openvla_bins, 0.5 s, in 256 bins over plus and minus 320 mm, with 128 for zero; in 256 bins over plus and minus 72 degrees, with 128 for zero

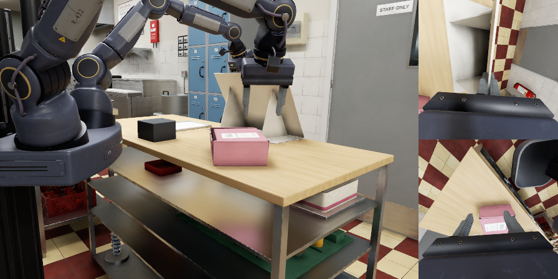R 128 -72 762, -2 83 55, -100 0 -2, 70. L 169 -250 1355, 37 79 48, 68 -58 44, 3. Base. Camera 1103, 1 -98 -20

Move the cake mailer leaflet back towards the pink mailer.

128 128 128 128 128 128 162 133 121 114 128 129 128 0 128 128 128
